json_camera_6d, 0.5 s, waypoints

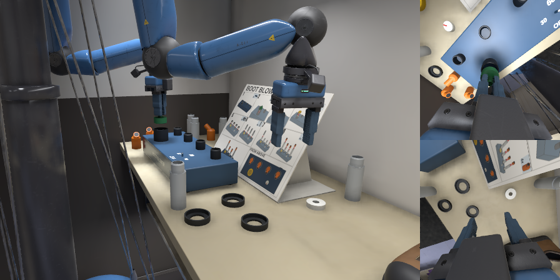R 176 -2 649, -3 95 32, 97 -5 23, 64. L -175 -99 1061, 0 97 24, -45 21 -87, 13. Base. Camera 330, 1 -97 -24
{"right": {"position": [0.176, -0.002, 0.649], "rotation": [-0.232, -0.322, 0.918, 0.972, -0.048, 0.229], "gripper": 0.064}, "left": {"position": [-0.175, -0.099, 1.061], "rotation": [0.894, 0.106, -0.436, -0.448, 0.212, -0.868], "gripper": 0.013}, "base": [0.000, 0.000, 0.000]}

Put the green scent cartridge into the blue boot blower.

{"right": {"position": [0.258, 0.109, 0.721], "rotation": [-0.386, -0.313, 0.868, 0.922, -0.090, 0.378], "gripper": 0.064}, "left": {"position": [-0.175, -0.099, 1.061], "rotation": [0.894, 0.106, -0.436, -0.449, 0.211, -0.868], "gripper": 0.010}, "base": [0.000, 0.000, 0.000]}
